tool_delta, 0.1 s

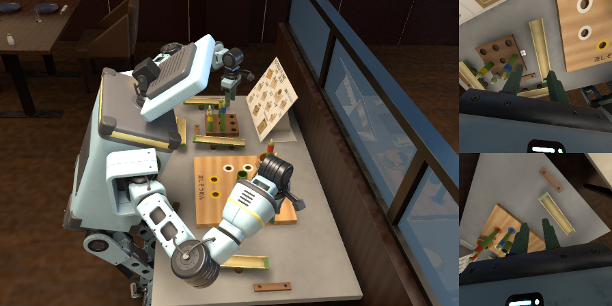R 179 873 761, 12 98 14, -51 18 -84, 26. L 51 930 1482, 0 100 -1, -43 -1 -90, 45. Base. Camera 1193, 3 64 77, 100 -5 0

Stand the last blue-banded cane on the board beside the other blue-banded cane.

R500500500 L464459507500500500500 B500500500
